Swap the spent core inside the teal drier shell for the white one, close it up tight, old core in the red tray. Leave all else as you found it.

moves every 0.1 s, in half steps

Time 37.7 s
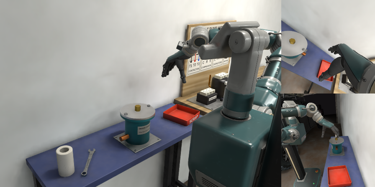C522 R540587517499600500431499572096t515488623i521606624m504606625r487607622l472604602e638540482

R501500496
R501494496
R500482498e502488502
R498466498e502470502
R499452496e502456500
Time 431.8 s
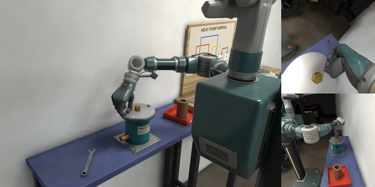C522 R486618483500600501441501419002t518535606i519558608m507544566r490540559l479541553e579571515

R500500498500596500500
R500500498500584500500m500501498r500501499l500501498
R500500498500576500500e519404496
R501500496500574500500e499386490
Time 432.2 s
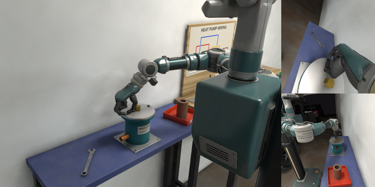C522 R486618484501600500405501468002t518534606i519558608m507545563r490541557l478542551e587562516

R502500496500576500500r499501499
R503500494500578500500
R503500494500584500500
R501500494500594498500
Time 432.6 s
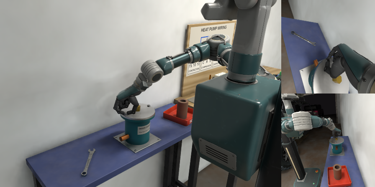C522 R486618484500600500402500521002t517535606i519558608m507545563r490542556l478542551e584551514

R501500494500604498500e429494487
R499500494500614498500
R499500494502620498500e393492468
R499500496502622498500
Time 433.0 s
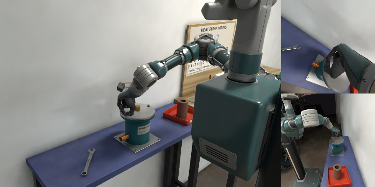C522 R487618484499600499444501583002t517534606i519558608m507545563r490542556l478542551e567550510

R499500494502596498500
R499500494500552498500
R501500496500518498500
hold
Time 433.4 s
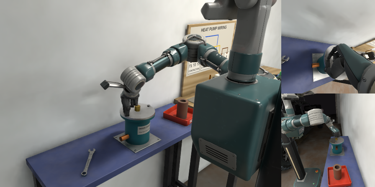C522 R486618484499600500484500599002t517534606i519558608m507545563r490542556l478542551e557551506

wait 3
R499502494
hold
hold
R499502494500496500500t501504498i501495497e500492498
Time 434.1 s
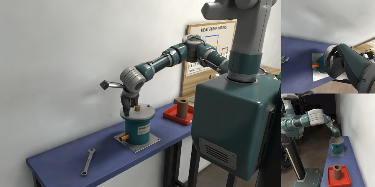C522 R487618484500600500485500599002t517534606i519558608m507545563r490542556l478542551e556551506

R501502494500488500500t501500500i500499500e506494501
R501500494502464500500t500499500i500501500
R501498496502436500500t500498500i500502500
R500496498502408500500t500497500i500502499e581496530
